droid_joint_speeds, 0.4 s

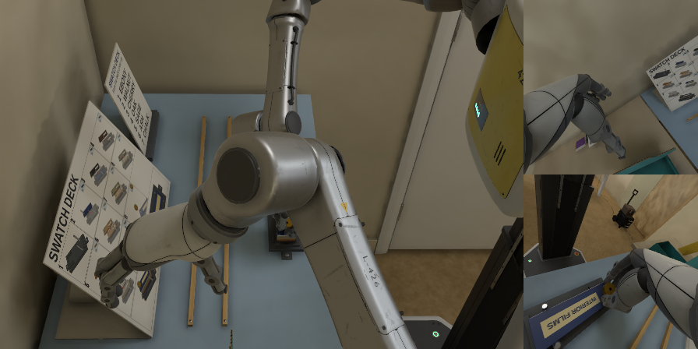R joints 66 49 -101 111 102 -38 -66, 431 -120 63, 0 -2 -100, -56 83 -2, 20, tips 16 32 134, 26 68 135, 7 69 135, -11 44 66. L joints 50 64 -25 126 60 -98 56, 617 300 479, 0 0 -100, -100 0 0, 104, tips 9 10 133, 25 -112 135, 6 -113 135, -11 -113 131. Torso joints 923. Base. Camera 528 689 1076, -3 -69 -73, -100 2 2

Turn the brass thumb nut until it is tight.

[-0.76, 0.29, 0.39, 0.35, -2.10, 0.26, 2.51, 0.95, -0.002, -0.001, 0.000, 0.000, 0.000, 0.000, 0.000, 0.000, 0.000, 0.000, 0.003, -0.011, 0.00, 0.00, 0.00, 0.00, 0.00, 0.00, 0.00, 0.00, 0.000, 0.000, 0.000, 0.000, 0.000, 0.000, 0.000, 0.000, 0.000, 0.000, 0.000, 0.000, 0.000, 0.000, 0.000, 0.000]
